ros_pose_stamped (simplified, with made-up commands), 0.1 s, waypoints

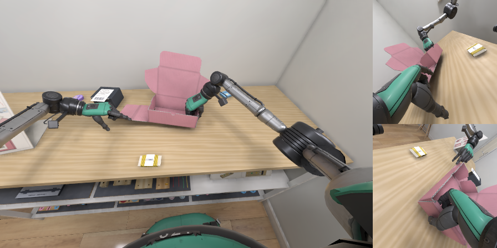R 549 -120 42, 7 -6 -100, -4 100 -6, 8, tips 15 30 124, 15 63 125, 6 43 74, -10 40 66, -21 39 59. L 544 239 58, 4 -37 -93, -9 92 -38, 72, tips 15 12 123, 15 -105 123, 6 -44 75, -10 -40 66, -21 -39 60. Base. Head -8 43. Camera 118 -12 488, 66 -11 -74, -14 -99 1
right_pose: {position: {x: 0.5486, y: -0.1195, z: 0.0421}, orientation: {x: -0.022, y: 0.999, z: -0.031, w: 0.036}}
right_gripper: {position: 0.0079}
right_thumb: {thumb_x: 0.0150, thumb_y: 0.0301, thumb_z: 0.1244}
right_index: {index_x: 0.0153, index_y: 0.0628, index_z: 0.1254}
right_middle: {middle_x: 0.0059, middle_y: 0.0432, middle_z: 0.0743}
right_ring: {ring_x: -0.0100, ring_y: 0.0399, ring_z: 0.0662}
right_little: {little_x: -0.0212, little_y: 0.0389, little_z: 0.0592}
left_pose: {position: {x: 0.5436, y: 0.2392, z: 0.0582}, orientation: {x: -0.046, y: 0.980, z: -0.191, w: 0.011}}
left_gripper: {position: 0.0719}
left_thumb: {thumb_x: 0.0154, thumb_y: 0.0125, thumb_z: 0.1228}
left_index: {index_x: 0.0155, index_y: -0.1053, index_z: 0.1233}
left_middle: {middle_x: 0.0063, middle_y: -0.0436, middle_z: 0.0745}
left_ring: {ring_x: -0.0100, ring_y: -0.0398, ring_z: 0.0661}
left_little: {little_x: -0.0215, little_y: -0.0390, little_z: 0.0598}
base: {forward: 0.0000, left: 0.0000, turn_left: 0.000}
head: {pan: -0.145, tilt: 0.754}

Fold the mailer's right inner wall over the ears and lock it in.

right_pose: {position: {x: 0.5463, y: -0.1225, z: 0.0368}, orientation: {x: -0.043, y: 0.996, z: -0.048, w: 0.060}}
right_gripper: {position: 0.0000}
right_thumb: {thumb_x: 0.0150, thumb_y: 0.0338, thumb_z: 0.1236}
right_index: {index_x: 0.0153, index_y: 0.0638, index_z: 0.1254}
right_middle: {middle_x: 0.0057, middle_y: 0.0426, middle_z: 0.0743}
right_ring: {ring_x: -0.0100, ring_y: 0.0400, ring_z: 0.0660}
right_little: {little_x: -0.0208, little_y: 0.0386, little_z: 0.0601}
left_pose: {position: {x: 0.5432, y: 0.2393, z: 0.0581}, orientation: {x: -0.047, y: 0.980, z: -0.195, w: 0.009}}
left_gripper: {position: 0.0724}
left_thumb: {thumb_x: 0.0157, thumb_y: 0.0126, thumb_z: 0.1229}
left_index: {index_x: 0.0155, index_y: -0.1060, index_z: 0.1234}
left_middle: {middle_x: 0.0063, middle_y: -0.0432, middle_z: 0.0751}
left_ring: {ring_x: -0.0103, ring_y: -0.0399, ring_z: 0.0662}
left_little: {little_x: -0.0212, little_y: -0.0390, little_z: 0.0597}
base: {forward: 0.0000, left: 0.0001, turn_left: 0.000}
head: {pan: -0.144, tilt: 0.753}
